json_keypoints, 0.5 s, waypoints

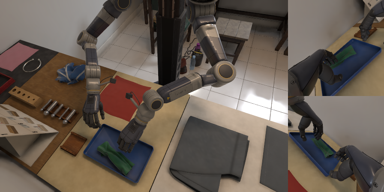R 628 -62 77, 28 24 -93, 88 32 35, 46, tips 15 16 124, 21 77 126, 4 77 125, -13 77 122, -28 79 109. L 655 103 68, 15 -14 -98, -95 24 -18, 45, tips 15 -17 124, 21 -77 125, 4 -77 125, -12 -78 122, -28 -79 109. Base. Camera 851 358 800, -49 -33 -81, -45 89 -9
{"right": {"points": [594.2, -91.2, 188.1, 599.4, -72.9, 65.2, 657.1, -51.8, 88.3], "thumb": [14.6, 16.4, 124.2], "index": [21.3, 77.1, 125.6], "middle": [4.3, 76.9, 124.9], "ring": [-12.8, 77.2, 121.8], "little": [-27.9, 79.1, 109.1]}, "left": {"points": [637.1, 119.9, 184.9, 624.2, 110.4, 61.7, 685.7, 94.9, 73.3], "thumb": [15.2, -17.3, 124.1], "index": [21.1, -77.0, 125.5], "middle": [3.7, -76.6, 125.0], "ring": [-12.5, -77.6, 121.6], "little": [-27.7, -79.3, 109.4]}, "base": [0.0, 0.0, 0.000]}

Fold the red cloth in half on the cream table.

{"right": {"points": [457.6, -161.9, 182.5, 434.0, -152.0, 60.7, 498.0, -139.6, 67.0], "thumb": [14.7, 16.3, 124.2], "ring": [-12.8, 76.9, 121.7], "little": [-27.8, 79.3, 109.1]}, "left": {"points": [472.9, 36.8, 182.5, 444.7, 29.7, 61.7, 507.8, 16.4, 65.0], "thumb": [15.3, -17.1, 124.2], "index": [21.1, -77.1, 125.5], "middle": [3.7, -76.7, 125.0], "ring": [-12.4, -77.7, 121.5], "little": [-27.6, -79.5, 109.4]}}
